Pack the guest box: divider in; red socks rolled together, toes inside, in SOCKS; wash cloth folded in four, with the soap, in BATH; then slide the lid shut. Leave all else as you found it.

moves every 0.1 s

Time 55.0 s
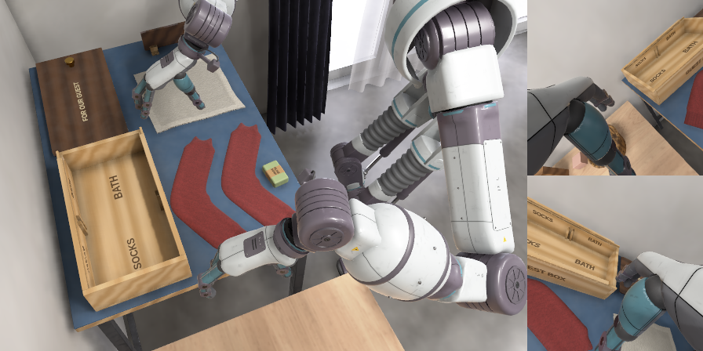C554 R444719465500600501401500483119t521486652i530630654m506630655e469683583 L493705342500600500599501516119t521513652i530370654m506370654e610718345

hold
R500497500e503507498 L500497500e502495498
R499489500e509516494 L500489500e505485496
R499479500500500501500e514516491 L500480500500500501500e506474495
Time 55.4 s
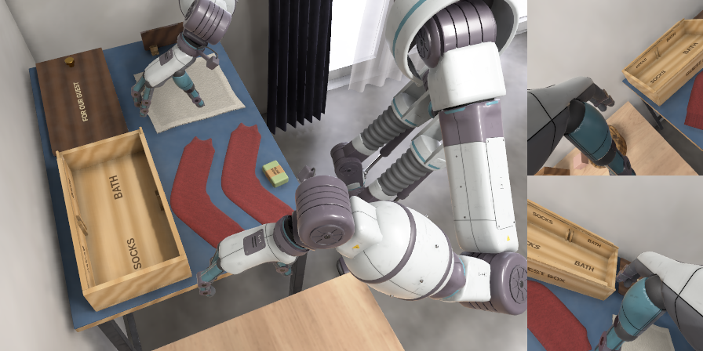C554 R443715465500600501401500483119t521486652i530630654m506630655e470686582 L493702342499600500599501516119t521513652i530370654m506370654e611716344

R500472500e517510490 L500472500e506468495
R501468500500500501500e517505488 L500469500500500501500e505465495
R500470500500500501500e516499490 L500470500e505467496
R500476500e515494492 L500476500e505471498
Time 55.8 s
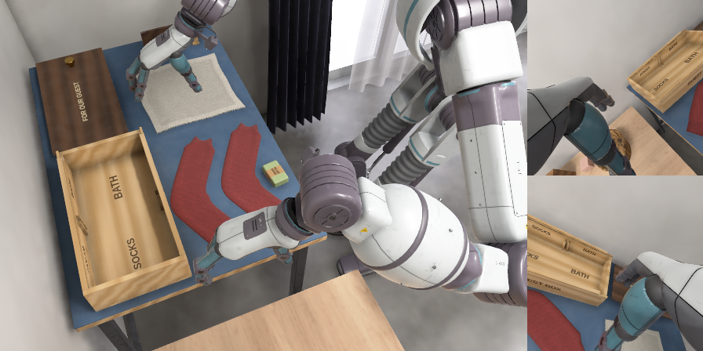C554 R443703465499600500401499483119t521486652i530630654m506630655e477688578 L493690342498600500599502516119t521513652i530370654m506370654e613702342

R500478499500500501500e516491493 L500478500500500501500e504474500
R500478500e517490494 L500478500e505474500
R501479500e519491493 L500479500e505473499
R501483500e521493492 L501482500500500499500e505473499
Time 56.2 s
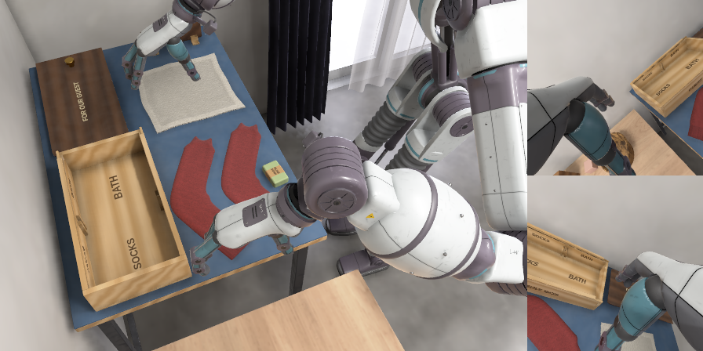C554 R443694465498600500401498483119t521486652i530630654m506630655e484684575 L493681342497600500599503516119t521513652i530370654m506370654e614691341

R501489500501500499500e524497491 L501487500e506474500
R501498500e526503491 L500495500500500498500e508479500
R501507500500500499500e521512491 L500504500e506488500
R501508500500500499500e510512495
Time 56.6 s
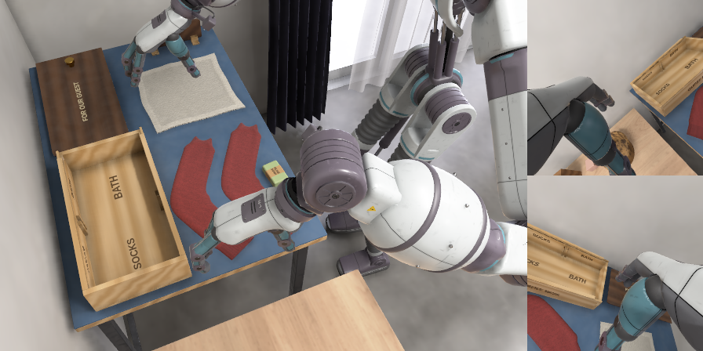C554 R444693465500600500401500483119t521486652i530630654m506630655e493684572 L493679342500600500599500516119t521513652i530370654m506370654e617682341

hold
hold
L500497500500500500500
B500500502
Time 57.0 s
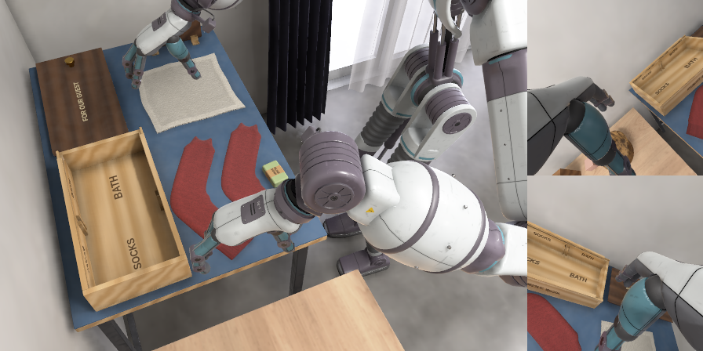C554 R444693465500600501401501483119t521486652i530630654m506630655e494686571 L493679342500600500599500516119t521513652i530370654m506370654e617682341

B501502512
B504504528
B506506545
B508508558
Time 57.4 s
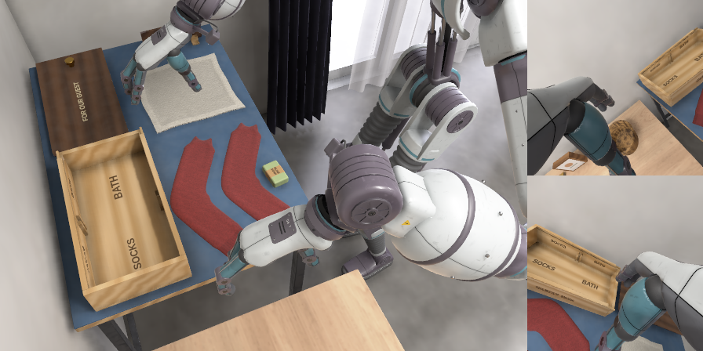C554 R446693449500600500403500474119t521486652i530630654m506630655e488686562 L506679331500600499597500525119t521513652i530370654m506370654e627682341

B509509567
B509510570
B508509567
B507508558
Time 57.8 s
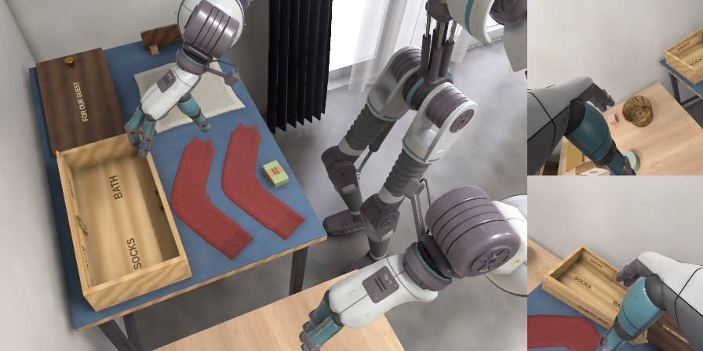C554 R455693414500600501410501456119t521486652i530630654m506630655e474686534 L537679311499600500590501544119t521513652i530370654m506370654e654682344

B506506546
B504504530
hold
hold
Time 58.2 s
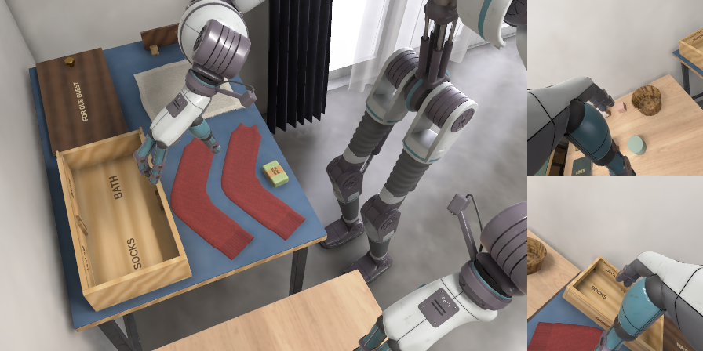C554 R460693402500600501414500449119t521486652i530630654m506630655e469686519 L550679304499600500587501550119t521514652i530370654m506370654e666682348

hold
hold
hold
hold
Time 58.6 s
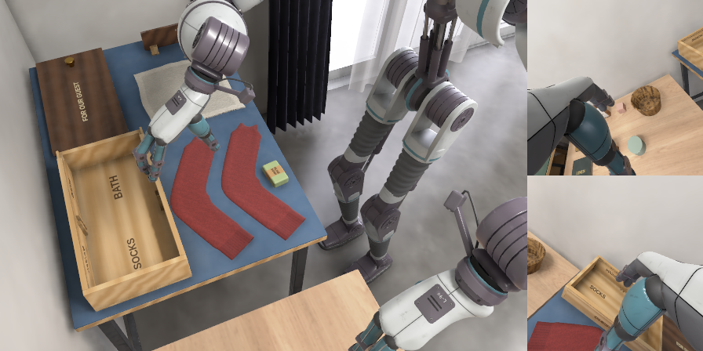C554 R460692403500600501414500449119t521486652i530630654m506630655e470686520 L549679305500600500587500550119t521514652i530370654m506370654e666682348

hold
hold
hold
Re502503499
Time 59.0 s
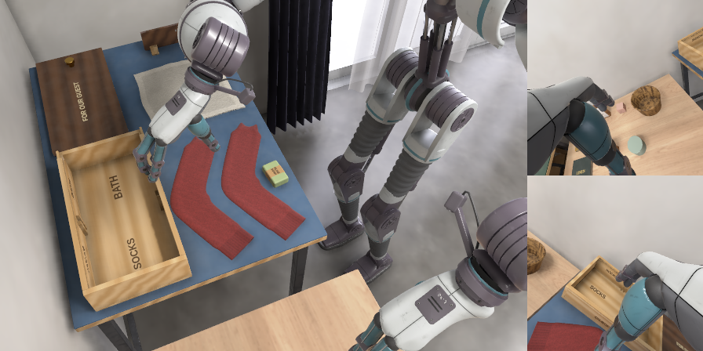C554 R460692403500600501414500449119t521486652i530630654m506630655e470686519 L549679305500600500587500550119t521514652i530370654m506370654e666682348

Re512515493
Re522527487
R501501499e529533483
Re531532481
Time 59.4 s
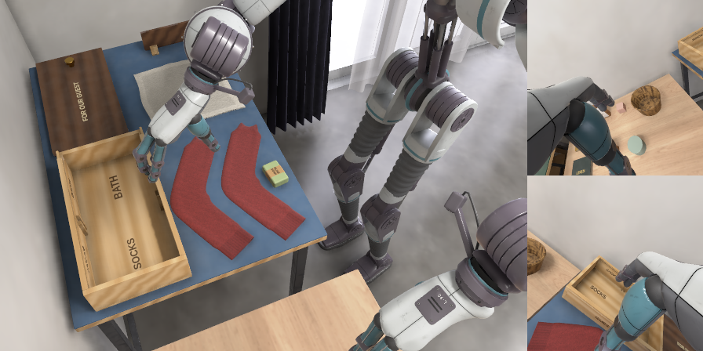C554 R460692403501600500414501449119t521486652i530630654m506630655e477695515 L549679305500600500587500550119t521514652i530370654m506370654e666682348

Re532529480
Re532527479
Re533526478
R501501500e535524477
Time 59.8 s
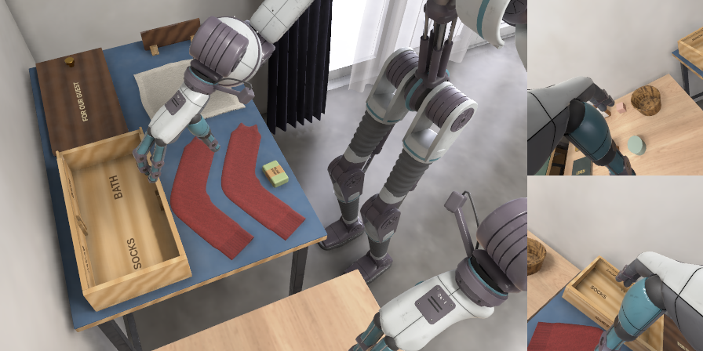C554 R460693403501600500414501450119t521486652i530630654m506630655e491707507 L549679305500600500587500550119t521514652i530370654m506370654e666682348

Re536521475
Re536518474
Re537516474
Re537513473
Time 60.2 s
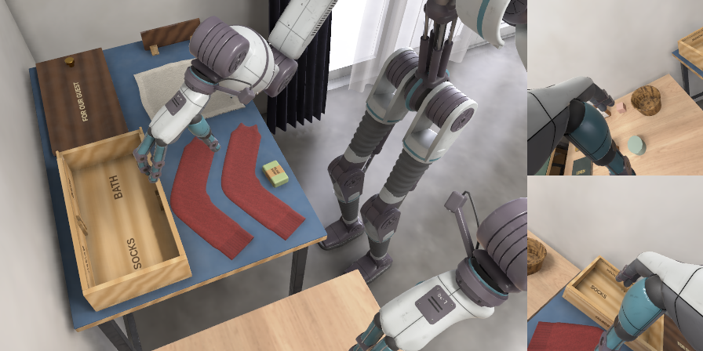C554 R460692403501600500414501450119t521486652i530630654m506630655e506715496 L549678305500600500587500550119t521514652i530370654m506370654e666682348

Re527509479 L500500500
hold
hold
hold
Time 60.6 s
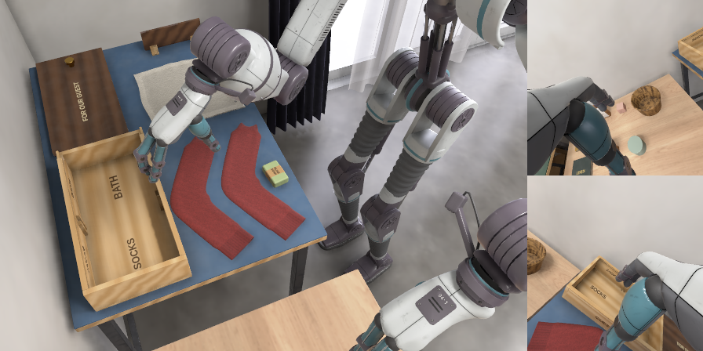C554 R460692403500600500414500450119t521486652i530630654m506630655e513717491 L549679305500600500587501550119t521514652i530370654m506370654e666682348

R500500500
hold
R497502513499503501500t500503501i500497501m500496500e493501517 L497503503t500497501i500503501m500504500
R492505534497509501500t500507501i500493501m500493500e480503546 L492508508500501500500t500493501i500507501m500507500
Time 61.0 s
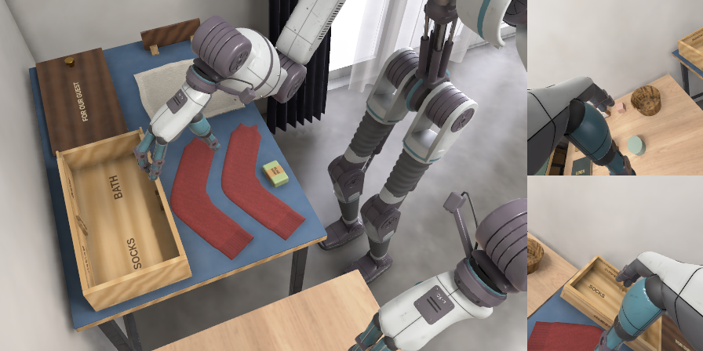C554 R460693404500600500413500451119t521487652i530629654m506630654e512717493 L549679305500600500587500550119t521513652i530371654m506370654e666682348

R488508551495513501500t500510501i500490501m500490500e475504564 L488511513t500490501i500510501m500510500
R486508557495514501500t500511500i500489500m500489500e489508559 L487511516500501500500t500489500i500511500m500511500
R487508556495514501500t500510500i500490500m500489500e505512548 L487510515500501500500t500490500i500510500m500511500
R489507553495515501500t500510500i500490500m500489500e514513541 L489511512500501500500t500490500i500510500m500511500
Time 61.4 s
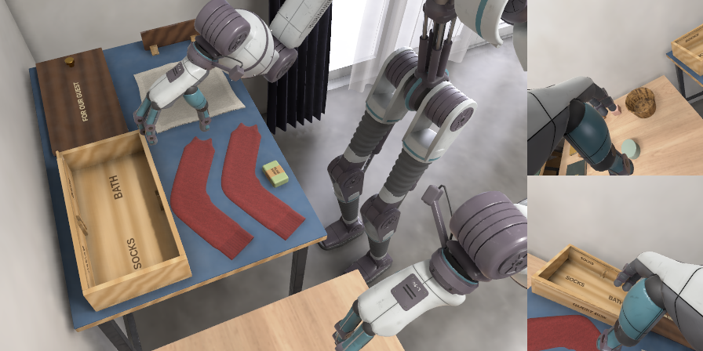C554 R454696426497600493405495469096t522500653i530615655m506617654e507721517 L544683311500600500587500549096t522500653i530385655m506384654e664684348

R489508553496515501500t500511500i500490500m500489500 L489513511500501500500t500489500i500510500m500511500
R488507553496515502500t500512500i500489500m500489500 L488512512500501500500t500488500i500511500m500511500
R487508554496514502500t500512500i500489500m500489500 L487511513500501500500t500488500i500511500m500511500
R487509555496514501500t500511500i500489500m500489500 L487512514500501500500t500489500i500511500m500511500
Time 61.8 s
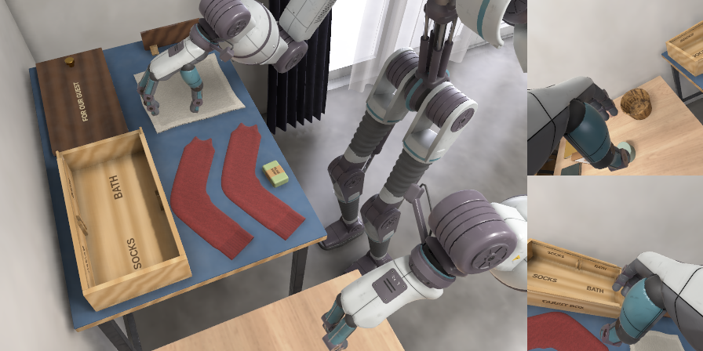C554 R450699447492599487401491490069t522513653i530602655m506603654e515726533 L539689316500600500588500547069t522487653i530398655m506397654e662686349

R488508555496515501500t500510500i500489500m500488500 L488512514500502500500t500490500i500510500m500511500
R489508553496515502500t500509500i500489500m500488500e523506536 L488512513t500493500i500505500m500505500
R489509553496515502500t500509500i500494500m500490500 L488512512t500498500i500504500m500504500
R488509554496514502500t500508500i500494500m500495500 L488512513500501500500t500498500
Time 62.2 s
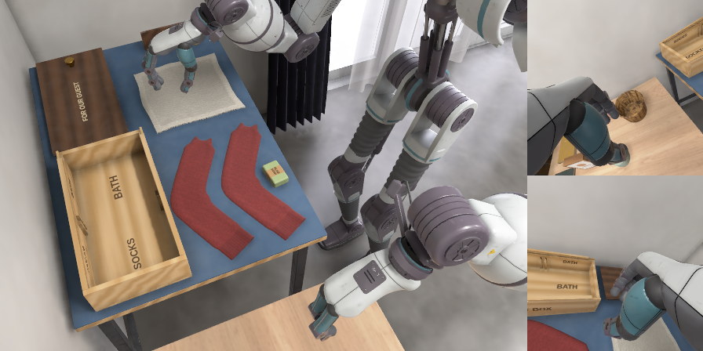C554 R444702472487597482402489514042t522526653i530589655m506588655e525729547 L533694322500600500589500546050t522478653i530407655m506407654e659689350

R488509554496514502500t500502500i500496500m500497500 L488512513t500494499i500507499m500504499
R488508553496515502500t500503500e525503526 L488512513500501500500t499500500i500501500m500501500
R489508553496515502500t500503499i500496499m500498499e525502524 L488512513500501500500t499500500i500499500
R489509553496515502500t501511498i500492498m500496499e526502521 L488512513500501500500t500502500
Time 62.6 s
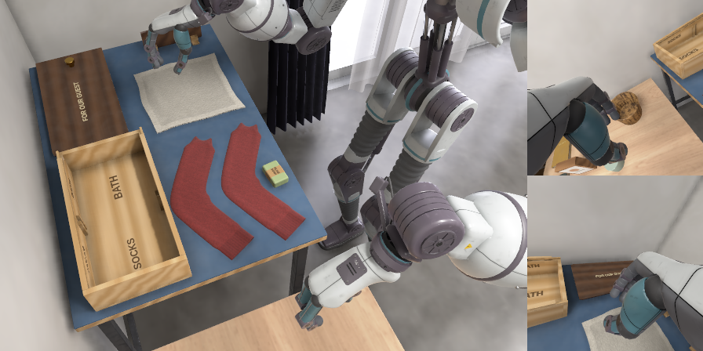C554 R439705495480596479407488534034t522530653i530584654m506585654e536730558 L528699328500600500590500544047t521476653i530409655m506409654e656692351

R489509553496515502500t500499500i500500499m499500500e526502518 L488512513500501500500m500499500
R488508553495515502500t500499501i500503501m500501501e524501514 L488511513500502500500
R488509553496515501500t499496501i500505501e523501512 L488511513
R488509553496514502500e521501509 L488512513
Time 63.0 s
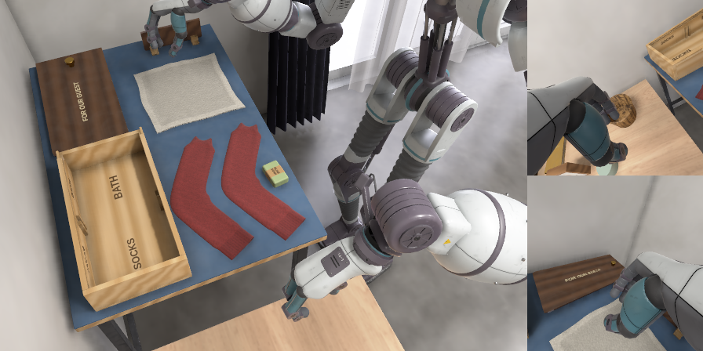C554 R435708514474594477415490552034t522531653i530585655m506585655e546731565 L524703332500600500590500543048t521476653i530408655m506408654e652695352

R489508553496514502500e520501507 L488512513500501501500
R489509553496515502500e518501505 L488513513
R488507552496515502500e514500503 L487510512500501500500
R489510553496515501500e512501502 L488513513500501500500
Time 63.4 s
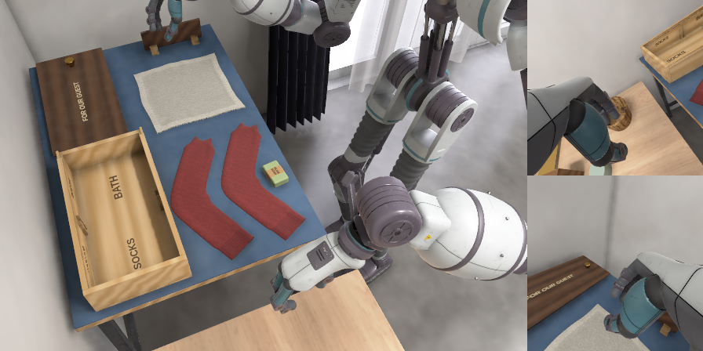C554 R429712539467591477429492570034t521531653i530586654m506586655e554731567 L518709338500600500591500541048t521476653i530408655m506408654e648699354

R489509553496515502500e509502500 L488513513500501500500
R489508553496515502500e506501499 L488512513500501500500
R488508552496515502500e503501498 L488511513500501500500
R488508552496515502500e499500498 L487511513500501500500
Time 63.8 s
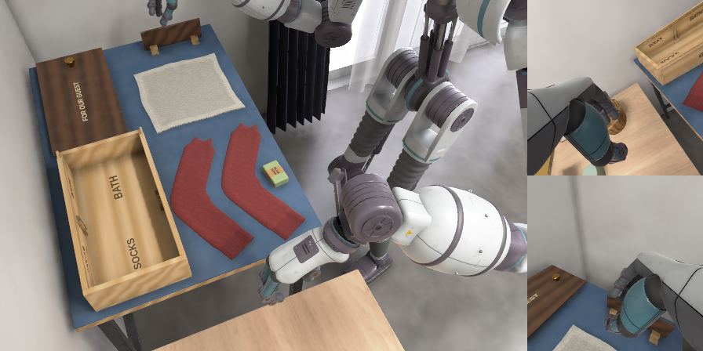C554 R424715561460589478446496584034t521531653i530586654m506586655e556731567 L513714344500600500592500540048t521476653i530408655m506408654e644702356

R490512551496515502500e499501497 L488513513500501500500
R491513550495516502500e498502495 L488512513500502500500
R498523541496512501500 L488511513
R508536527499506501500 L488511513500501500500
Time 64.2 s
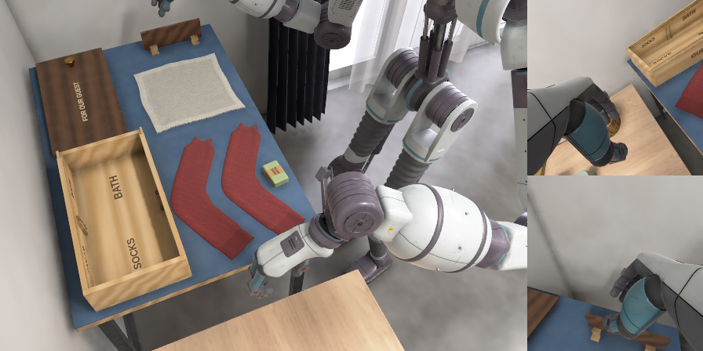C554 R421720578454587480461501592035t521531653i530586654m506586655e557732566 L509718348500600500592500538048t521476653i530408655m506408654e640706359

R512534514 L491509510
R508518505
hold
hold
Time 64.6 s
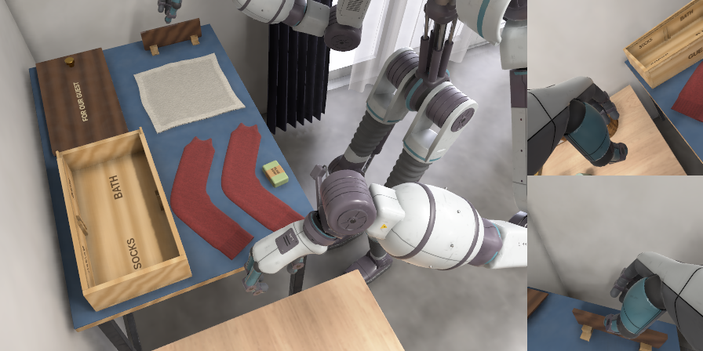C554 R424729582453586481462500593034t521531653i530586654m506586655e564733565 L506721351500600500592500538048t521476653i530408655m506408654e638707360

hold
hold
R502510498e506499501
R503520497e512497509
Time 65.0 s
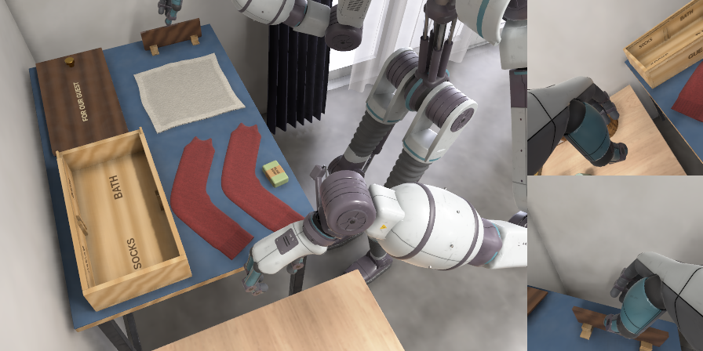C554 R424730582454587481462500593034t521531653i530586654m506586655e565733565 L506721351500600500592500538048t521476653i530408655m506408654e638707360

R504525496e516495517
R504525497e514496512
R503524497e512499501
R503523496
